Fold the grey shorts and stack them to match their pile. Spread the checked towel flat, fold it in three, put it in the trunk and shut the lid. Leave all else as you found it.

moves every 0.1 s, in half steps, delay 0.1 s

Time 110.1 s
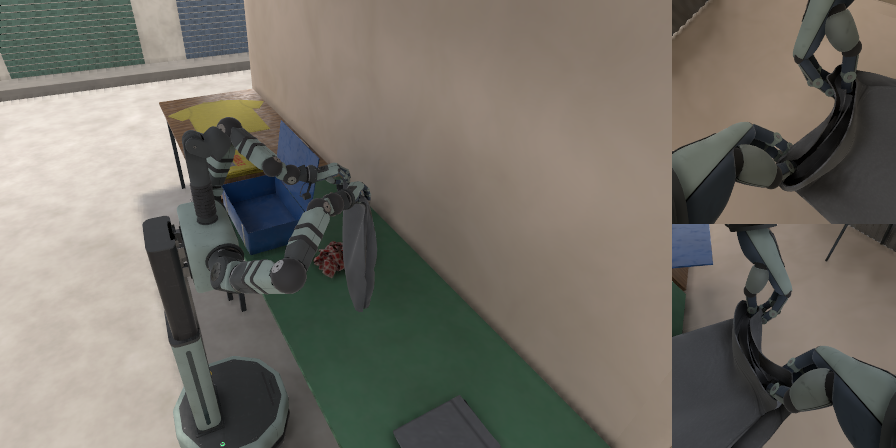C537 R528705552553575541521442579000t518535603i520548606m503547604r489541602e473697449 L515706579572566522433574494000t512462602i522455605m504452606r489458602e411668603

hold
hold
hold
hold
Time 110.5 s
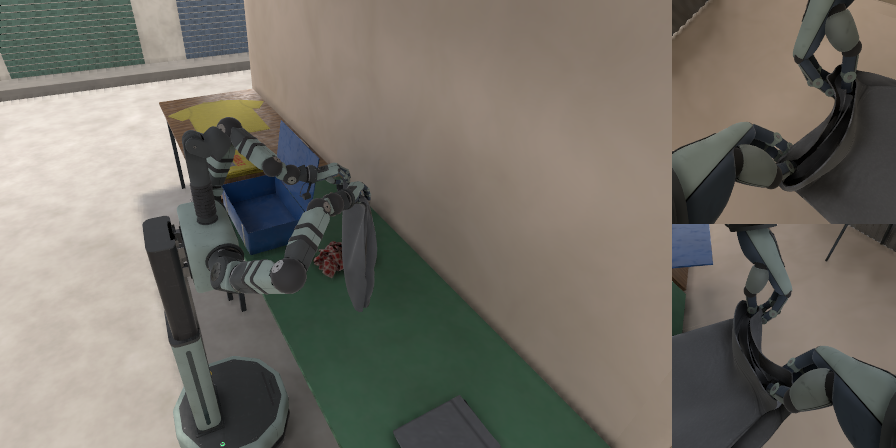C537 R528705552553575541521442579000t518535603i520548606m503547604r489541602e473697449 L515706579572566522433574494000t512462602i522455605m504452606r489458602e411668603

hold
hold
hold
hold
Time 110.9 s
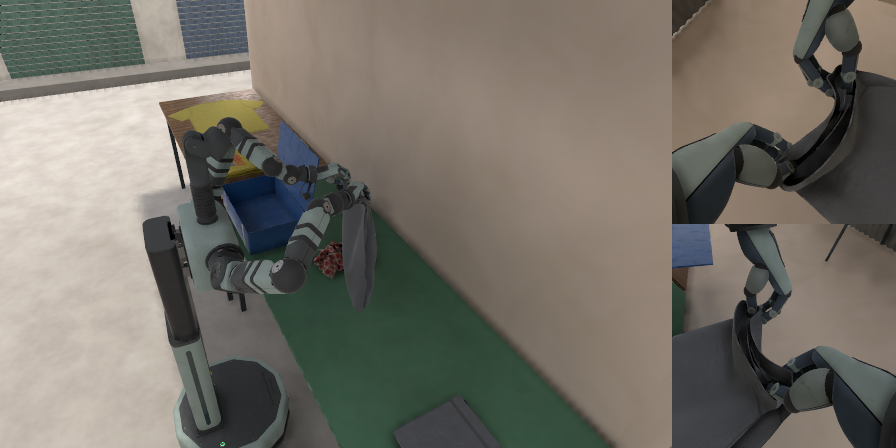C537 R528705552553575541521442579000t518535603i520548606m503547604r489541602e473697449 L515706579572566522433574494000t512462602i522455605m504452606r489458602e411668603

hold
hold
hold
hold
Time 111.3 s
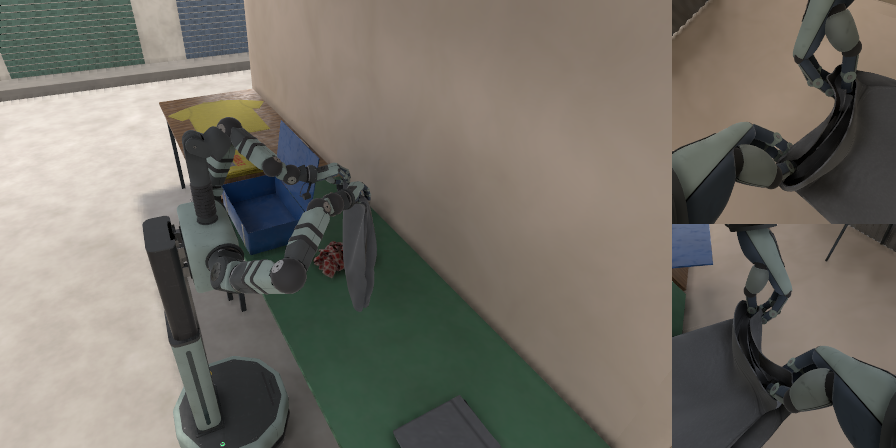C537 R528705552553575541521442579000t518535603i520548606m503547604r489541602e473697449 L515706579572566522433574494000t512462602i522455605m504452606r489458602e411668603

hold
hold
hold
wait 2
B500498500
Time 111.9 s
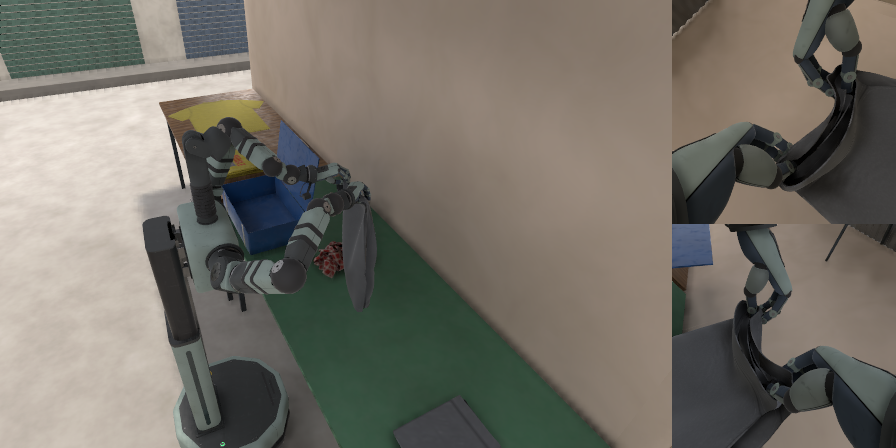C537 R528705552553575541521442579000t518535603i520548606m503547604r489541602e473697449 L515706579572566522433574494000t512462602i522455605m504452606r489458602e411668603

B500495500
B499490500
B499484501
B499479501
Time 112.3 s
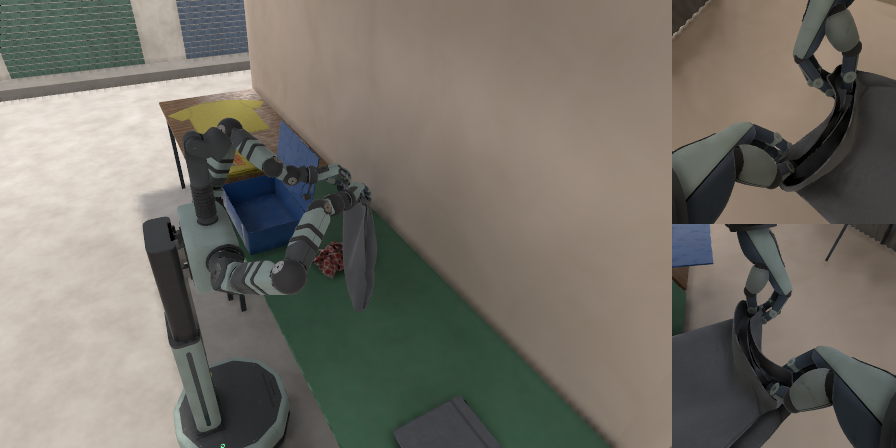C537 R529705550553575541521442579000t518535603i520548606m503546604r489541602e475697446 L516706577572566522434575494000t512462602i522455605m504452606r489458602e412668600

B499474501
B499469502
B499464502
B498460502
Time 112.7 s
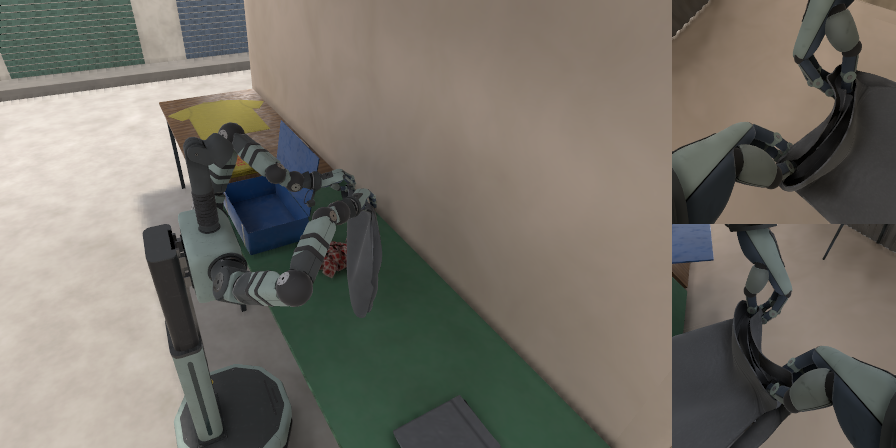C537 R533705538552575541521442579000t518535603i520548606m503546604r489541602e480697434 L520705565572566522434575494000t512462602i522455605m504452606r489458602e416668588

B498455502
B498451503
B498448503
B497445503
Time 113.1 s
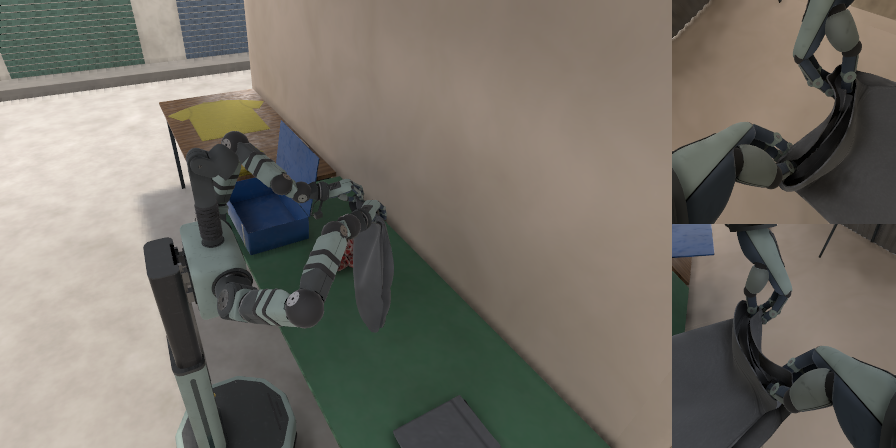C537 R539705523552575542520442579000t518535603i520548606m503546604r489541602e485697421 L526705549572566523434575494000t512462602i522455605m504452606r489458602e421668574

B497442503
B498439503
B498438503
L498498499 B497436503
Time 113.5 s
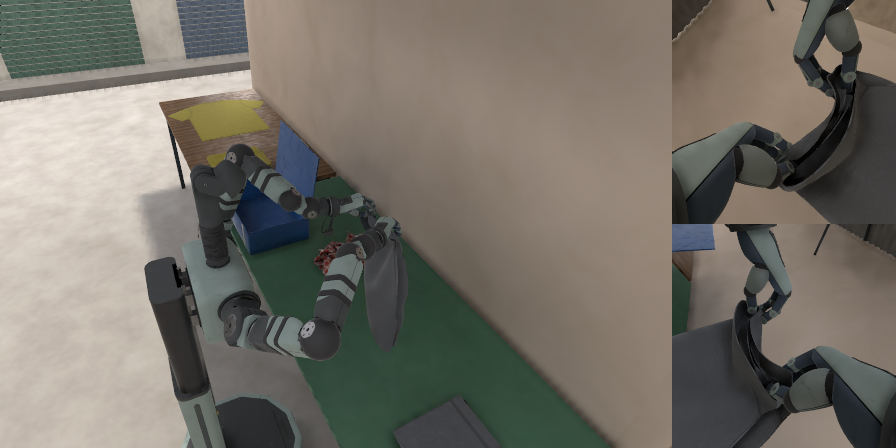C537 R549705497552575542519442579000t518535603i520548606m503546604r489541602e498697393 L536705524571566524434575493000t512462602i522455605m504452606r489458602e431668546

B497435503
B497434503
B497434503
B497435503
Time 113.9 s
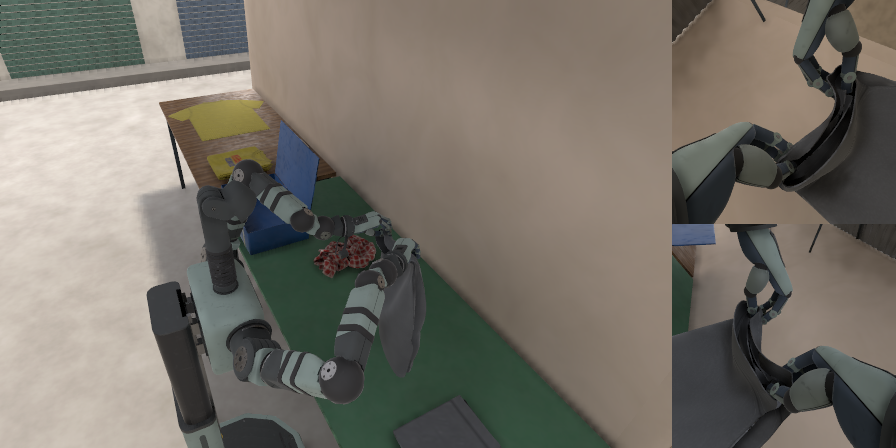C537 R560705472551575543519442579000t518535603i520548606m503546604r489541602e509697368 L546705499571566524434574492000t512462602i522455605m504452606r489458602e441668520

B498435503
B498436504
B498437504
B497440503
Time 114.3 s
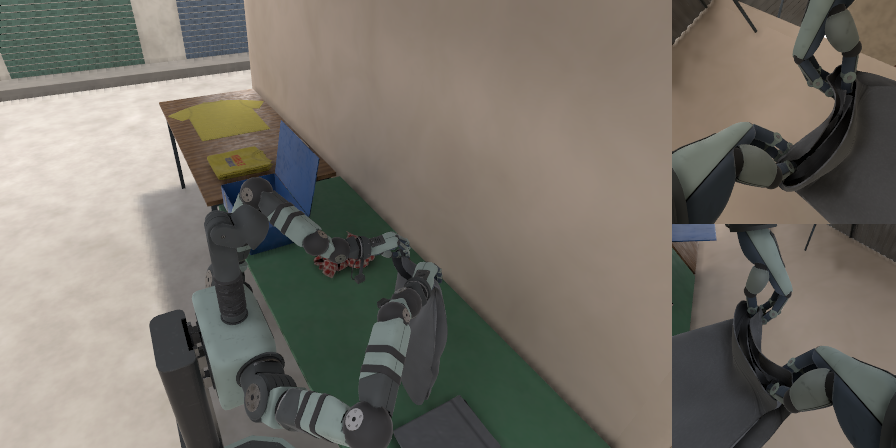C537 R570705449551575543518442579000t518535603i520548606m503546604r489541602e520697344 L556706475571566525434574492000t512462602i522455605m504452606r489458602e451668495

B497442502
B498445503
B498447503
B498452503
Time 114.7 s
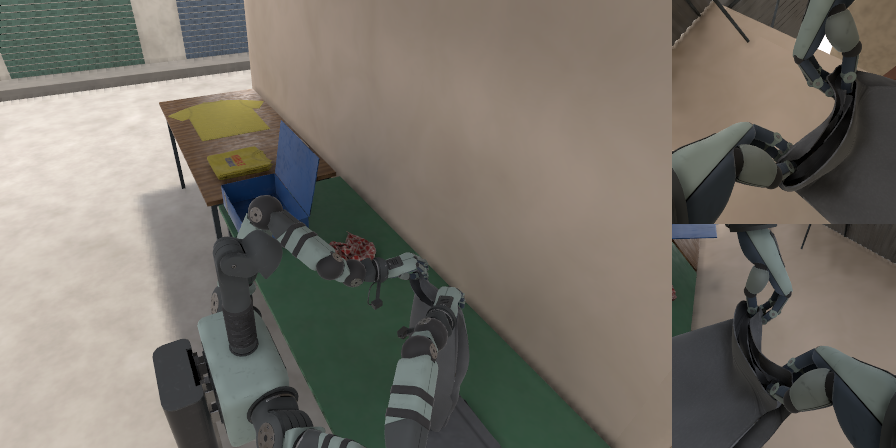C537 R579705428550574544517442579000t518535603i520548606m503546604r489541602e530697323 L565705454571566526434575491000t512462602i522455605m504452606r489458602e460668473

B498455502
B498460502
B498464502
B499469502
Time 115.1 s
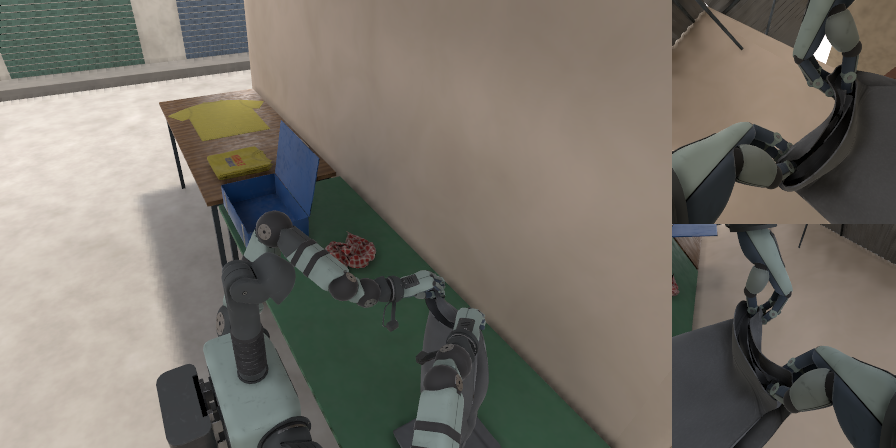C537 R586705413550575544517442580000t518535603i520548606m503546604r489541602e537697307 L572706439570566526434574491000t512462602i522455605m504452606r489458602e466668457

B499473501
B499479501
B499484501
B500490500
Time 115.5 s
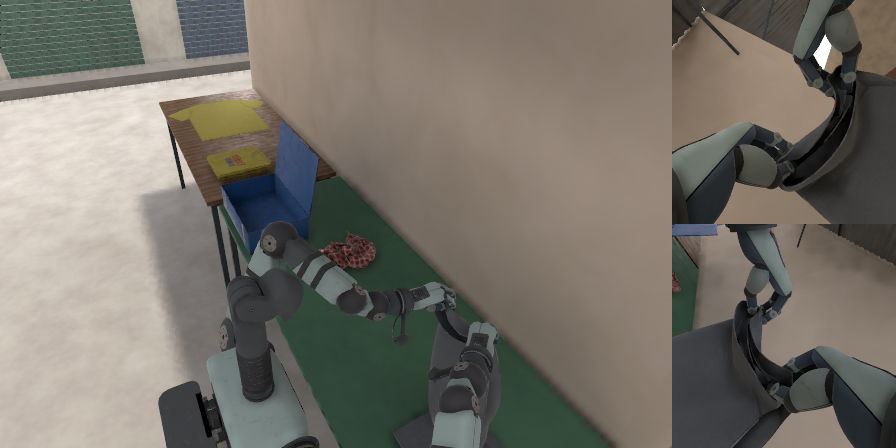C537 R589705405550575544516442580000t518535603i520548606m503546604r489541602e541697300 L575705431570566526434574491000t512462602i522455605m504452606r489458602e469668450

B500495500
hold
hold
hold
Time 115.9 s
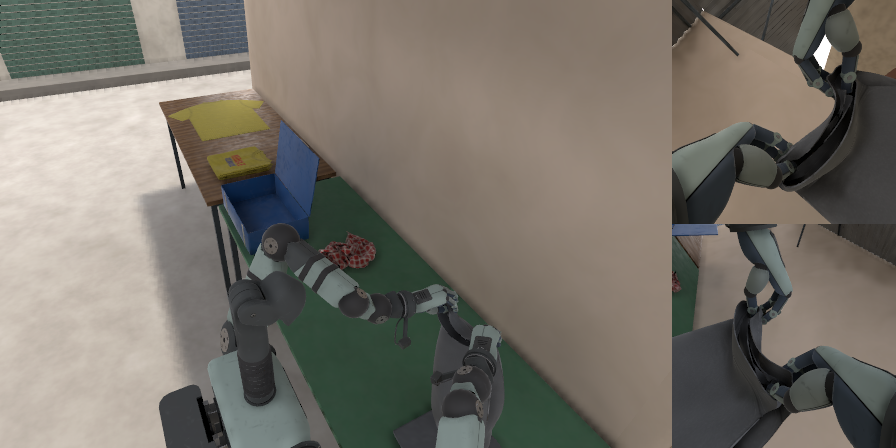C537 R590705404550575544516442580000t518535603i520548606m503546604r489541602e542697298 L575705430570566526434574490000t512462602i522455605m504452606r489458602e470668447

hold
hold
hold
hold
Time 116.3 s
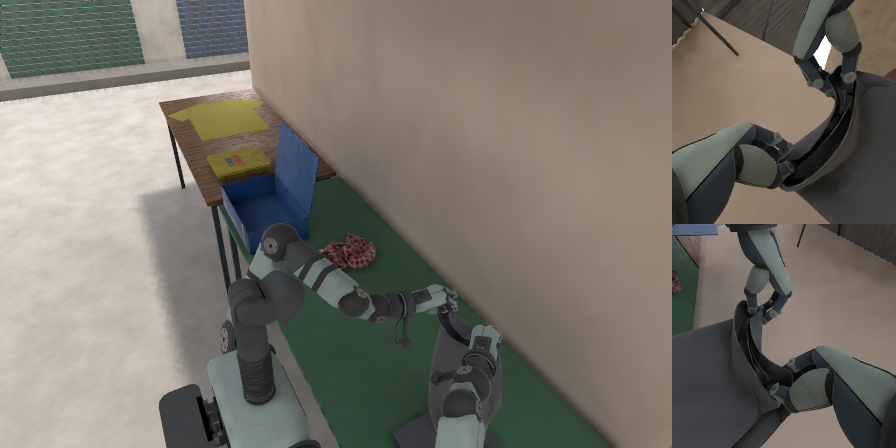C537 R590705403550575544516442580000t518535603i520548606m503546604r489541602e542697297 L576705429570566526434574490000t512462602i522455605m504452606r489458602e470668447

hold
hold
hold
hold
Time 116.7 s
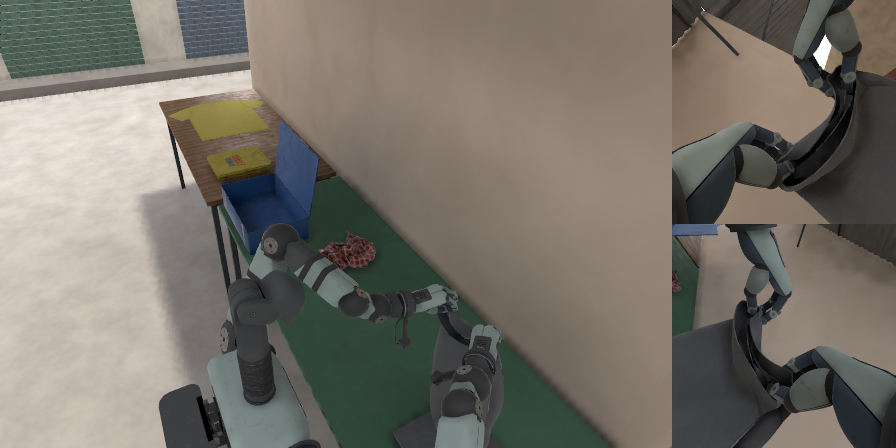C537 R590705404550575544516442580000t518535603i520548606m503546604r489541602e542697297 L576705430570566526434574490000t512462602i522455605m504452606r489458602e470668447

hold
R504498502 L504498502
R513498506 L511500505
R521498511499498502500 L520500510499498502500
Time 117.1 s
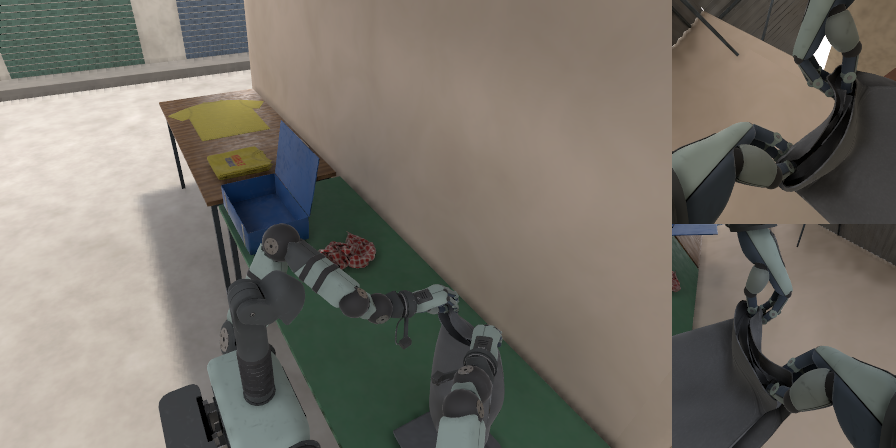C537 R591705404550575544516442580000t518535603i520548606m503546604r489541602e542697298 L577705430570566526434575490000t512462602i522455605m504452606r489458602e471669447

R530496512 L528500512
R534496512499498502500 L532500512499498502500
R536494513497498501500 L534502512
R538494514497496501500 L534500512498498499500
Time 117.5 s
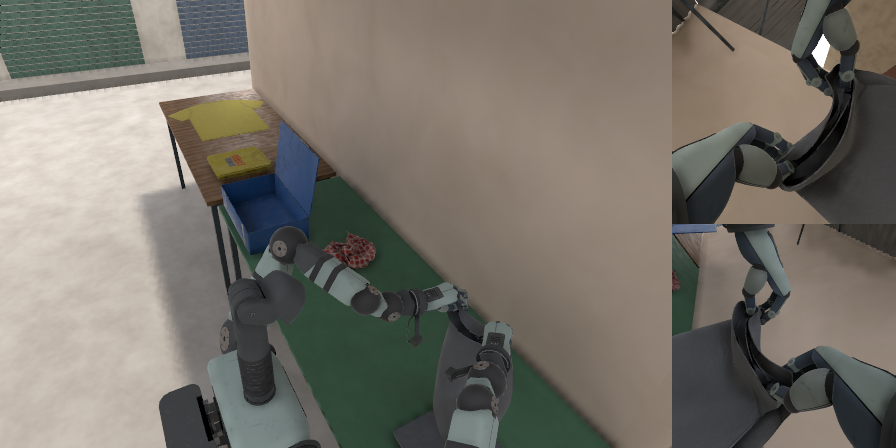C537 R599705406548576544516443581000t518535603i520548606m503546604r489541602e545696303 L584706432569567527433573489000t512462602i522455605m504452606r489458602e476671447

R538496514 L533500514497496501500
R538496514499498502500 L534500512
R538494514499498502500 L536500513499498502500
R538494514 L535500515499498502500
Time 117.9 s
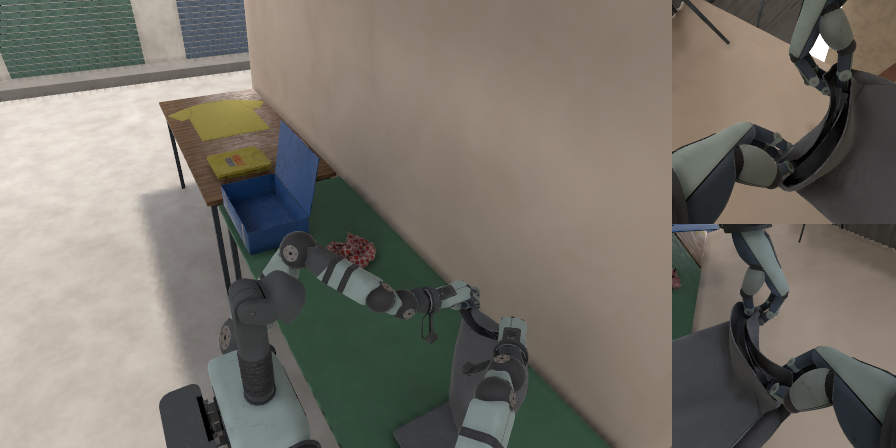C537 R608705409546577544515444582000t518535603i520548606m503546604r489541602e547695309 L593707435568568527432572486000t512462602i522455605m504452606r489458602e482674446

R538496514499498502500 L533500514500498500500
R538496514499496502500 L534500512500496500500
R538494514 L536500513
R538494514499498502500 L536500513499498502500
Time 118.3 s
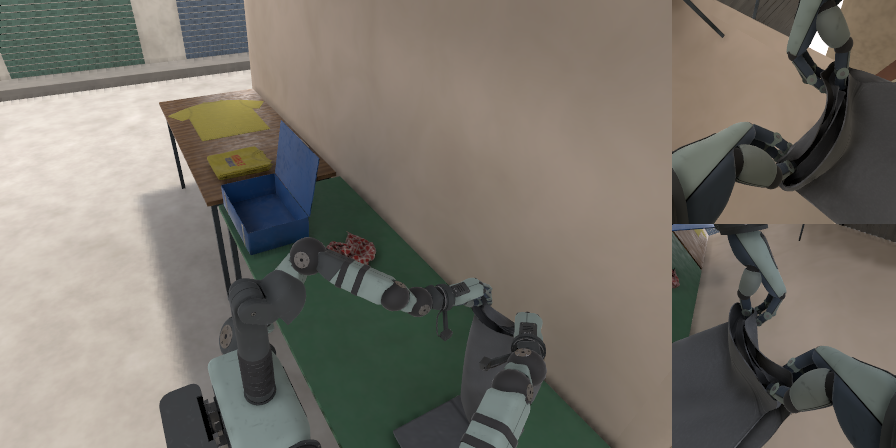C537 R617704412544578545514445582000t518535603i520548606m503546604r489541602e550695317 L601707437566569529432572485000t512462602i522455605m504452606r489458602e488678444

R538494514499498502500 L534500512499498502500
R533494514497498501500 L531500513499498502500
R530494512498498499500 L528500512
R522494509500498500500 L520498510498498499500
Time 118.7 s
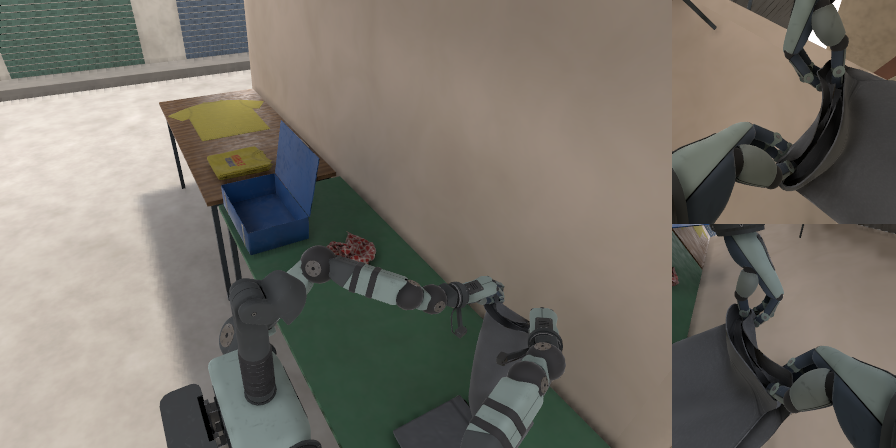C537 R625704415542579544514446583000t518535603i520548606m503546604r489541602e552695324 L608708439565571529431570483000t512462602i522455605m504452606r489458602e492681442

R515496505 L513498506
L505496503500498500500
R497496501
hold
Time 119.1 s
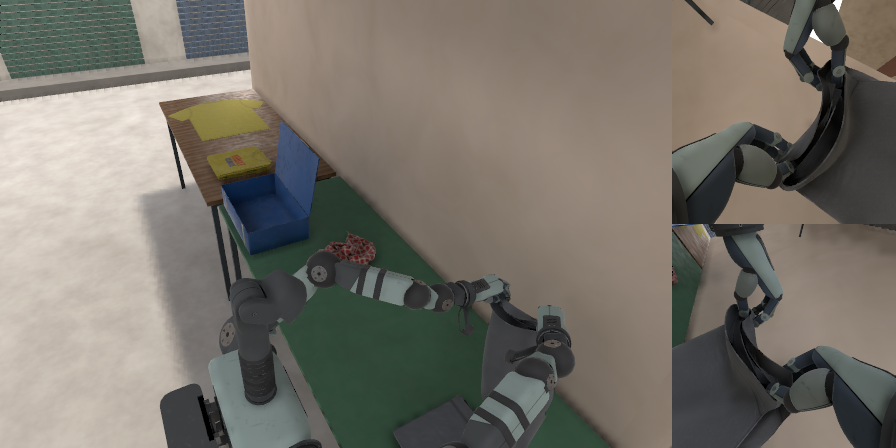C537 R628704416541579545514446583000t518535603i520548606m503546604r489541602e553696329 L612708440564571529431570482000t512462602i522455605m504452606r489458602e495684440

hold
hold
hold
R496498500 L494500504
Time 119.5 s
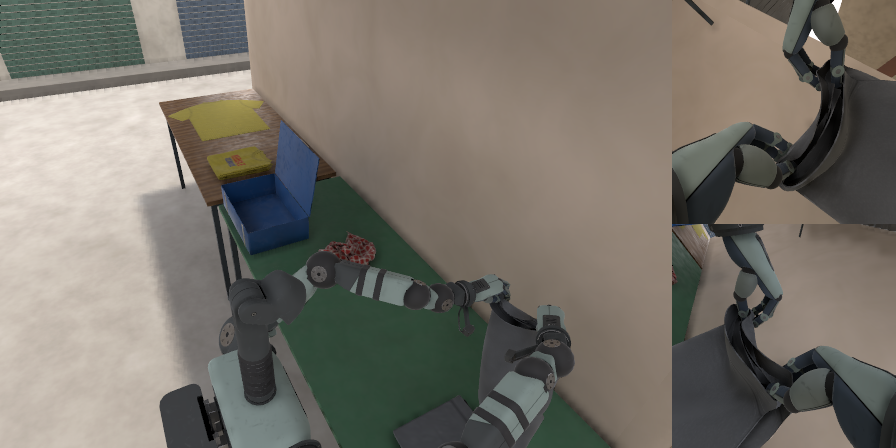C537 R628703416542579545514446583000t518535603i520548606m503546604r489541602e553696330 L612708440564571529431570482000t512462602i522455605m504452606r489458602e496684440

L494500504
hold
hold
hold
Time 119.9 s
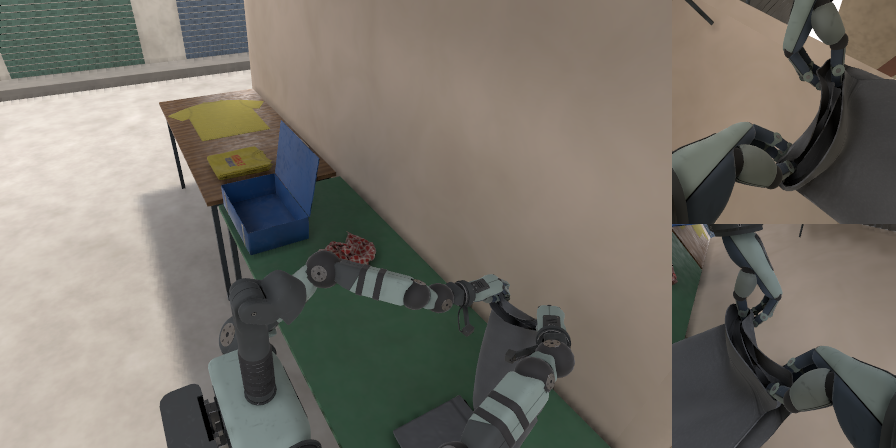C537 R628704416542579545514446583000t518535603i520548606m503546604r489541602e553696330 L611708441564571529431570482000t512462602i522455605m504452606r489458602e495684441

hold
hold
hold
Ri496480491
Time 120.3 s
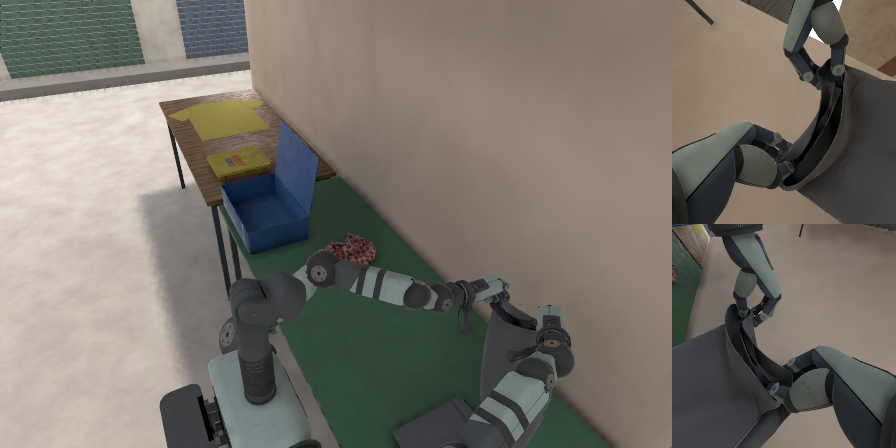C537 R628704416542579545514446583000t518535603i520548606m503546604r489541602e553696330 L611708441564571529431570482000t512462602i522455605m504452606r489458602e495684441

hold
hold
hold
Rt500525487
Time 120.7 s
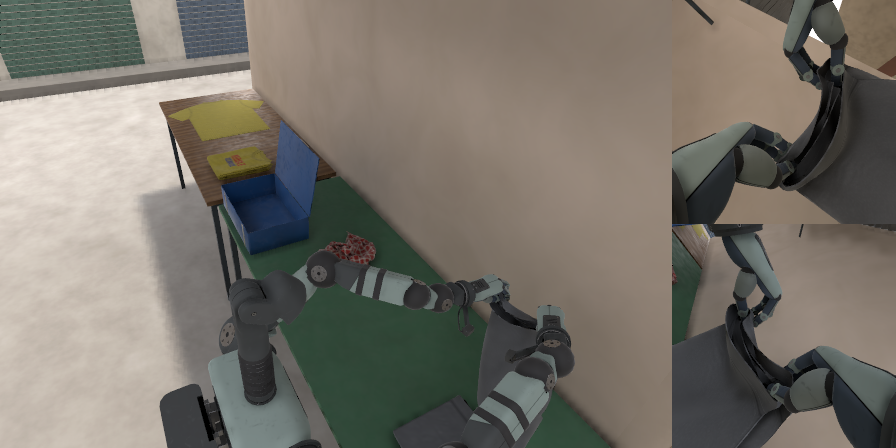C537 R628704416542579545513446583000t517535603i518548606m503546604r489541602e553696330 L611708441564571529431570482000t512462602i522455605m504452606r489458602e495684441

hold
hold
hold
hold
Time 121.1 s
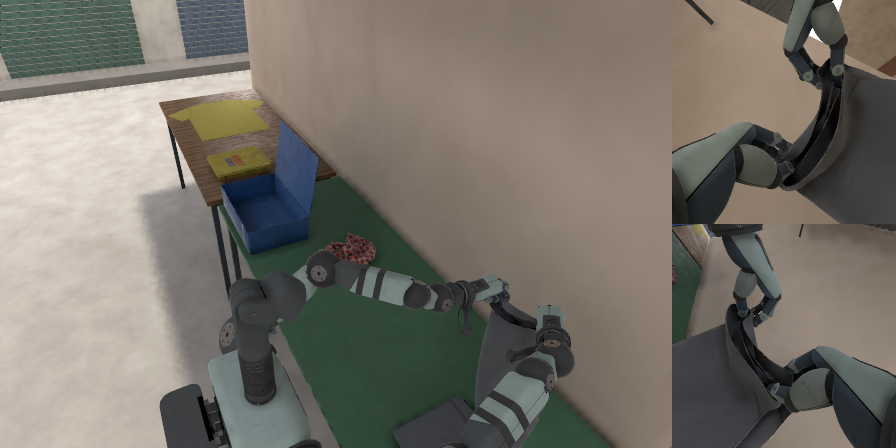C537 R628704416542579545514446583000t517535603i518548606m503546604r489541602e553696330 L611708441564571529431570482000t512462602i522455605m504452606r489458602e495684441

hold
hold
hold
hold
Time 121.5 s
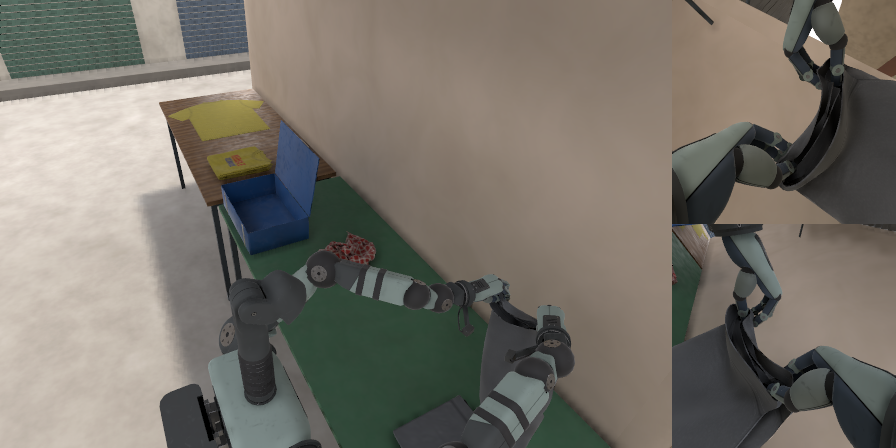C537 R628704416542579545514446583000t517535603i518548606m503546604r489541602e553696330 L611708441564571529431570482000t512462602i522455605m504452606r489458602e495684441

hold
hold
hold
hold
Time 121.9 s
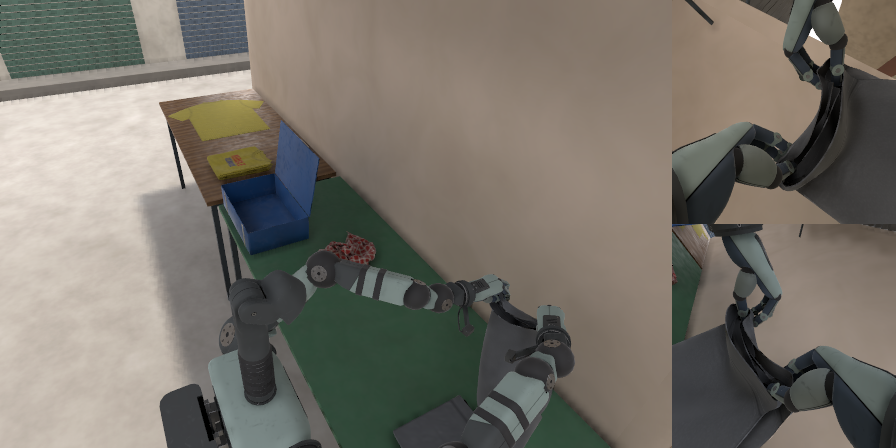C537 R628704416542579545514446583000t517535603i518548606m503546604r489541602e553696330 L611708441564571529431570482000t512462602i522455605m504452606r489458602e495684441

hold
hold
hold
hold
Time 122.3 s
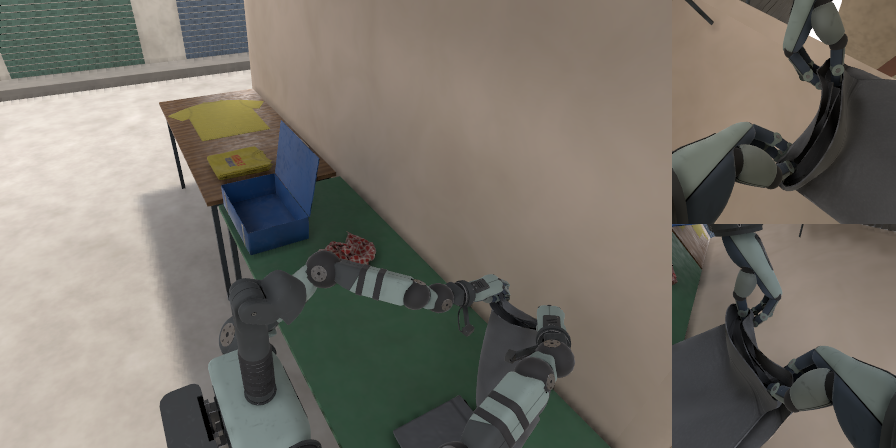C537 R628704416542579545514446583000t517535603i518548606m503546604r489541602e553696330 L611708441564571529431570482000t512462602i522455605m504452606r489458602e495684441

hold
hold
hold
hold
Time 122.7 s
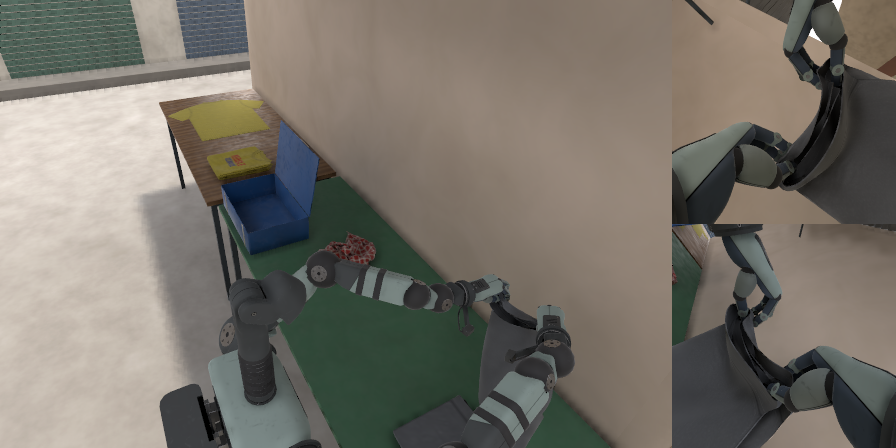C537 R628704416542579545514446583000t517535603i518548606m503546604r489541602e553696330 L611708441564571529431570482000t512462602i522455605m504452606r489458602e495684441

hold
hold
hold
hold
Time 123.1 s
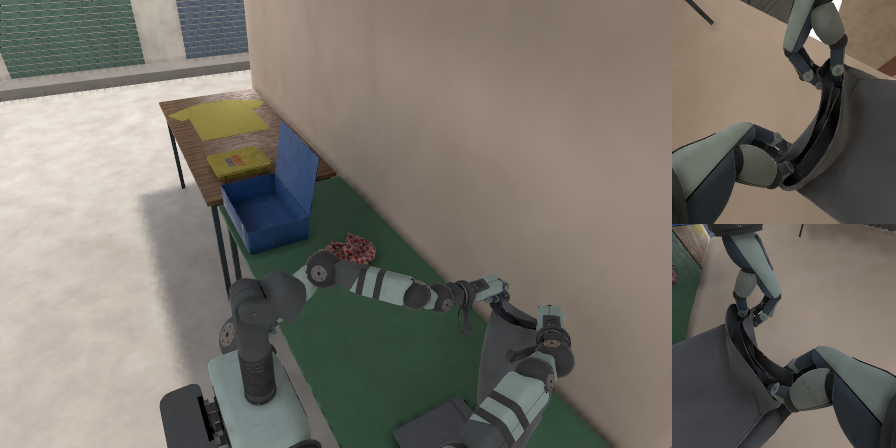C537 R628704416542579545514446583000t517535603i518548606m503546604r489541602e553696330 L611708441564571529431570482000t512462602i522455605m504452606r489458602e495684441

R496498500501502503500 L496498503
R498498499503504504500 L496498503497500501500
R498500499505508507500 L496500503495500502500
R499500497508512511500 L496500503495498502500
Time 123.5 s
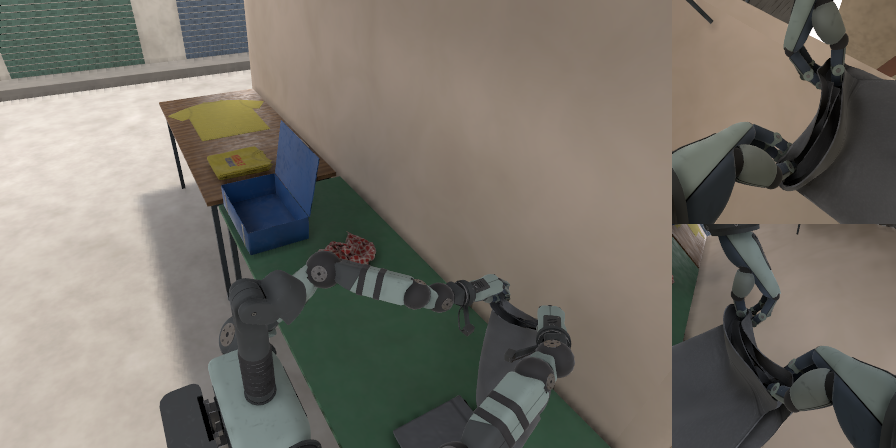C537 R629704416540579545518445581000t517535603i518548606m503546604r489541602e553696329 L612708441564572528431569481000t512462602i522455605m504452606r489458602e496684441

R499500497508514511500 L498500504495498502500
R501500498508514511500 L498500504495500502500
R501500498508514511500 L496500503495500502500
R501500498508514511500 L496498504495498502500
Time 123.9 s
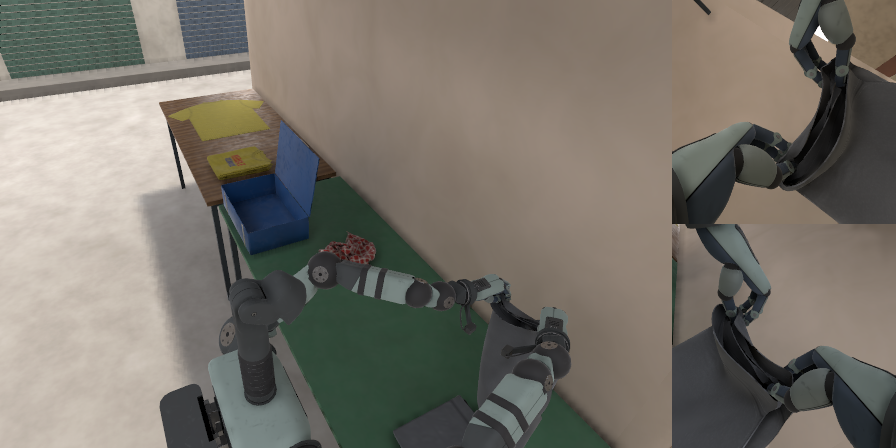C537 R630704415538580546531442575000t517535603i518548606m503546604r489541602e554697328 L612708441563574525430567478000t512462602i522455605m504452606r489458602e496685441

R499502497508514511500 L497500505495498502500
R499502497510514512500 L498500504495498502500
R502500496510514512500 L498500504494500504500
R502500496508514511500e507512504 L496500503494500504500
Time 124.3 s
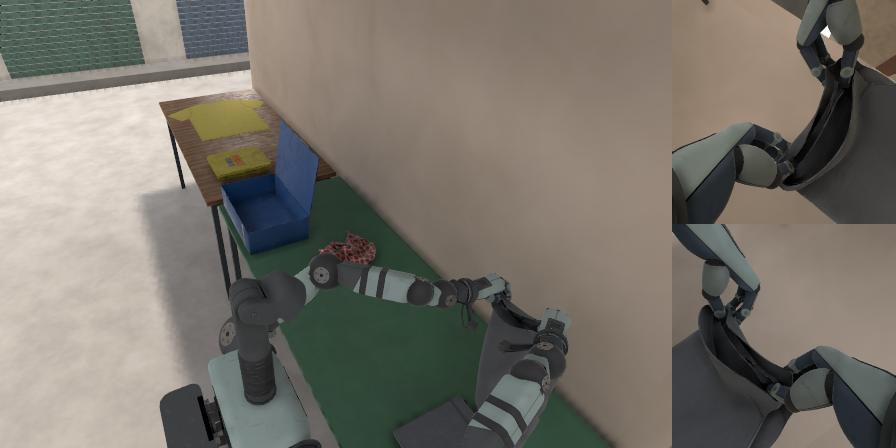C537 R630705415536580548543440568000t516535603i518548606m503547604r489541602e554698327 L613709441561576523428565474000t512462602i522455605m504452606r489458602e497686441

R499500497507512508500 L496500504495498502500
R499498497504508504500
R497498496501504503500
hold
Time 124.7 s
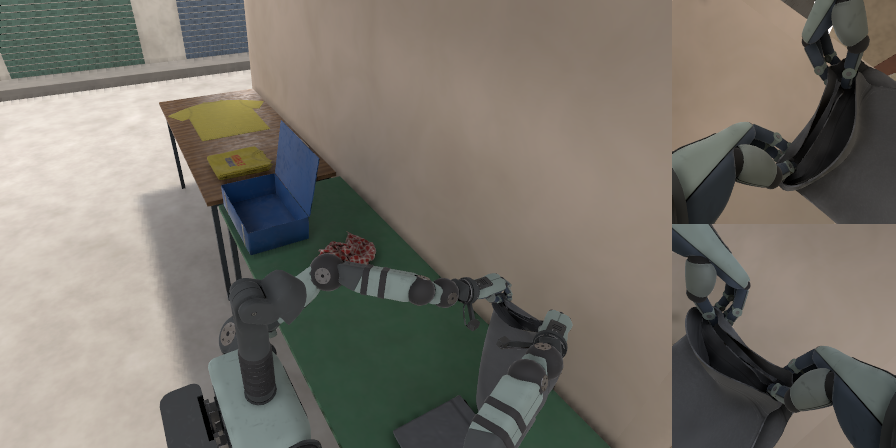C537 R631706415535580549549440563000t516535603i518548606m503547604r489541603e555699326 L613709441560577521428564472000t512462602i523455605m504452606r489458602e498686440

R496496498
hold
hold
hold
